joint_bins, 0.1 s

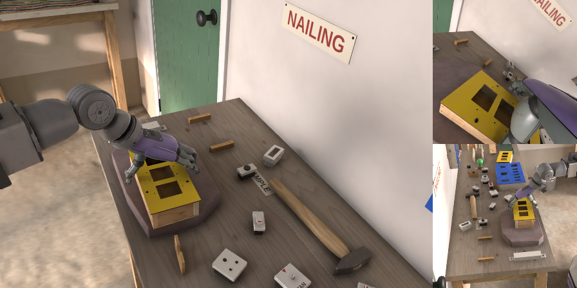R joints -14 92 32 -12 -57 21, 660 129 87, 0 0 -100, 100 -6 0, 93, tips 15 -21 116, 21 115 112, 4 117 116, -12 117 112, -29 112 90. Torso joints 586. Base. Camera 502 -407 601, 37 69 -62, 89 -45 3

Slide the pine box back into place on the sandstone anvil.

128 126 128 128 130 128 255 128 128 128 128 128 128 128 128 128 128 128 128 128 128 128 128 128 128 128
